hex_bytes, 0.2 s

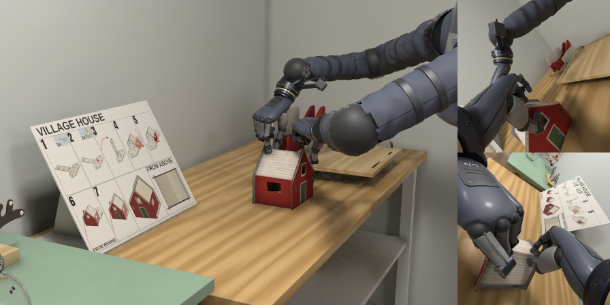R 117 380 1688, 0 100 0, -73 -1 -68, 3, tips 14 34 124, 16 59 125, 6 43 70, -10 41 61, -22 40 56. L 205 381 1664, -16 82 55, 23 57 -79, 33, tips 15 -14 109, 16 -80 111, 6 -44 74, -10 -40 66, -21 -39 60. Base. Camera 520, 0 23 97, 100 0 0

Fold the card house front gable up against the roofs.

7FF7FF7FB800800800FFF7F37DC80E7F981E8078018047EB8008008008008008008087F87D48008008009818008478637F97A2886800800800800800800800800800800800800
